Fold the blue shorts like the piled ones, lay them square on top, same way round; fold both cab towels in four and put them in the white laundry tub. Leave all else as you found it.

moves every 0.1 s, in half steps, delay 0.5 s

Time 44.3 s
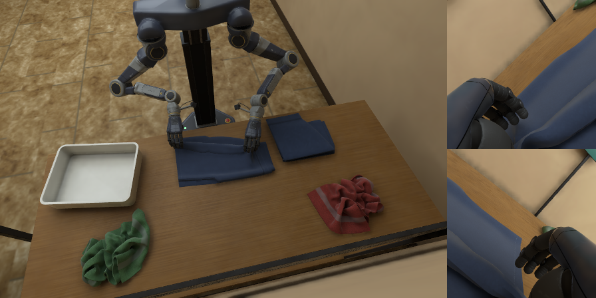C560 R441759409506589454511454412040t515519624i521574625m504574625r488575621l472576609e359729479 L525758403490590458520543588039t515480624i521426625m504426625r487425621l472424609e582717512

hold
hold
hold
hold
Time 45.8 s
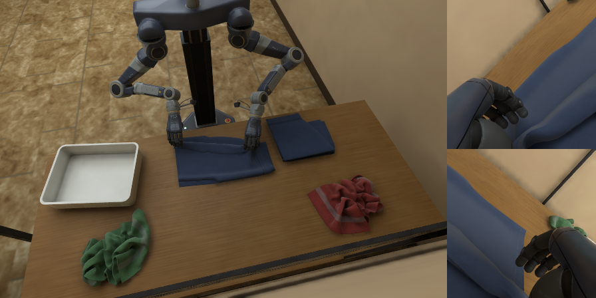C560 R441757412504594466510466407049t515515624i521579625m504579625r488580621l472582609e360730476 L525757406492594467520534592048t515485624i521421625m504421626r487421621l472418609e585709508

R512498501512504501500m500501500 L492494499512496497500
R512500501512504501500 L492498499512496499500
R512498501510506501500 L492498499512496499500i500499500
R512498499510506499500 L494498499510498497500e492476473
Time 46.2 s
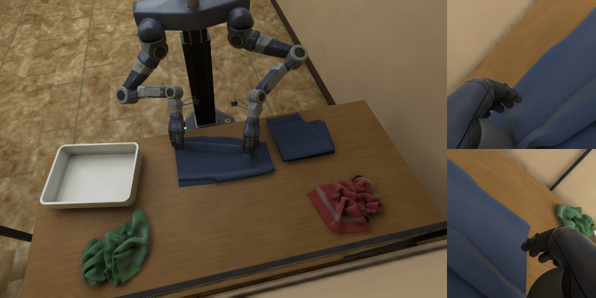C560 R444754412502598480506480402096t515489623i521604625m504605626r488603622l473600605e367734469 L524754405496598480518521596096t515510623i521397625m504395625r487394622l472399604e586698498

R512498499512504499500 L494498501510498499500
R512498501512504501500 L494498501512496499500
R512500501510506501500 L492498499512496499500
R512500501510506499500 L492500499510498497500
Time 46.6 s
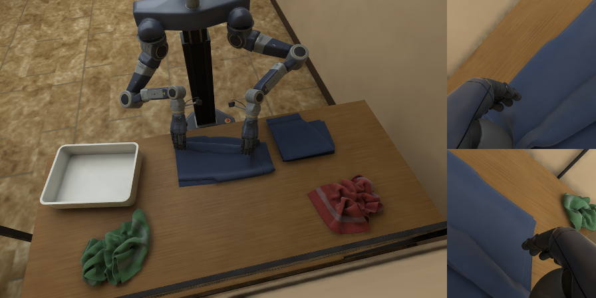C560 R446753412500600490502490401096t515488623i521606624m504606626r488607622l473602603e374735462 L522753405498599490515510598096t515512623i521395624m504393625r487393622l472396602e584693491

R512498501510504499500 L492500499510498497500
R514498499510504501500 L492498499510496499500
R514500499512506501500 L494498499510496499500
R512500501512506499500 L494498501512498499500
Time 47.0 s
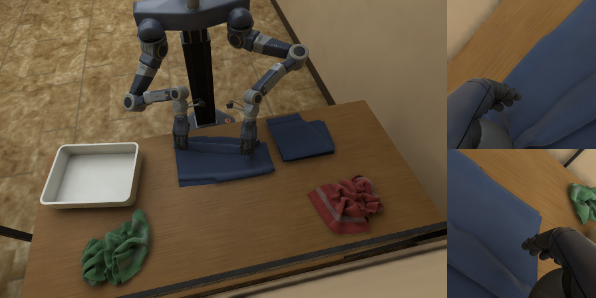C560 R449753412500600499498499400096t515488623i521606624m504606626r488607622l473602603e379735457 L521753406499600499512501599096t515512623i521394624m504393625r487393622l472396602e583688486

R512498501510504499500 L494498499510498499500
L494498501506498499500
hold
R500500502500500500500
